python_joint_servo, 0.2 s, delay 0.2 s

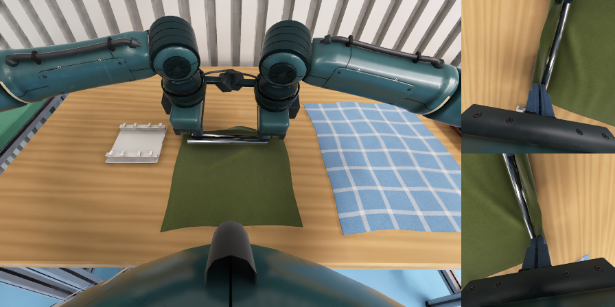R joints 83 29 -79 110 68 -97 -10, 461 -73 40, 31 -1 -95, 95 -3 31, 2. L joints 88 29 -84 109 73 -91 -14, 468 72 41, 30 -1 -96, -95 3 -30, 2. Torso joints 266. Base. Head 0 49. Camera 108 0 371, 66 0 -75, 0 -100 0
right.servo_j([1.443, 0.498, -1.372, 1.927, 1.194, -1.691, -0.168])
right.gripper.move(0.002)
left.servo_j([1.533, 0.513, -1.467, 1.894, 1.274, -1.589, -0.245])
left.gripper.move(0.002)
torso.move(0.266)
base.move(0.000, 0.000, 0.000)
head.move(0.000, 0.849)

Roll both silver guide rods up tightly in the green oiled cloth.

right.servo_j([1.440, 0.527, -1.434, 2.081, 1.064, -1.675, -0.040])
right.gripper.move(0.004)
left.servo_j([1.518, 0.548, -1.510, 2.061, 1.119, -1.578, -0.110])
left.gripper.move(0.001)
torso.move(0.267)
